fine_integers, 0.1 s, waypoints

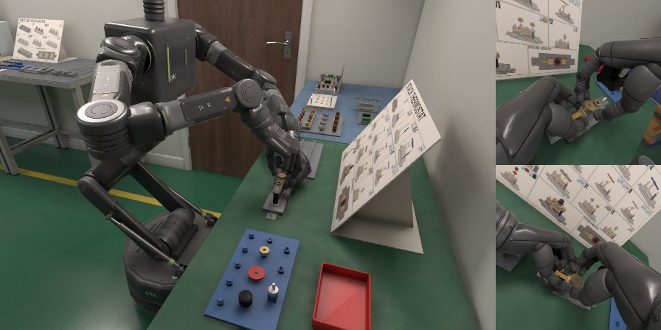R 509 -270 69, -2 0 -100, 100 -2 -2, 23, tips 15 28 124, 24 66 125, 6 66 126, -10 40 66, -21 39 60. L 513 -266 34, -31 -82 -47, -93 36 0, 6, tips 15 -32 124, 16 -61 125, 7 -44 65, -10 -42 57, -21 -41 52. Base. Camera 628 -962 491, -25 83 -50, 95 30 1
50910,-26951,6949,-22346,-21917,155,2301,1515,2788,12414,2400,6567,12496,615,6610,12567,-968,3981,6566,-2132,3900,5960,51327,-26592,3388,12130,-17706,7330,564,1526,-3167,12432,1552,-6050,12519,671,-4412,6469,-1000,-4241,5740,-2150,-4090,5234,0,0,0

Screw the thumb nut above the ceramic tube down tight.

51044,-26985,7015,-14500,-27836,21,2230,1447,2724,12421,2399,6573,12494,613,6616,12564,-970,3982,6567,-2076,3909,5913,51334,-26585,3368,12033,-17590,7281,0,1494,-3949,12238,1569,-5646,12362,664,-4420,6471,-1009,-4265,5725,-2109,-4090,5231,-3,-38,-3
